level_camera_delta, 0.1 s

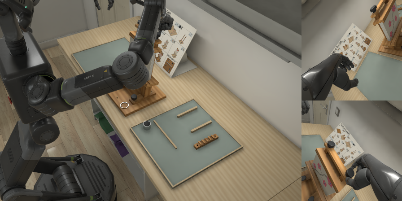R 29 652 1083, -10 99 4, 46 2 89, 15, tips 17 27 124, 15 68 125, 6 45 69, -10 42 62, -22 40 55. L -257 696 1434, 0 100 0, -100 0 -3, 37, tips 15 -21 124, 21 -73 125, 4 -73 125, -12 -73 122, -27 -75 109. Base. Camera 1887, 0 70 71, 100 0 0

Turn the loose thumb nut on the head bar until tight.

R500500500500500500507t501495500i500504500m500500499r500500500l500500499 L500500500500500500501t500500500i500501500m500500500r500500500l500500500 B500500500
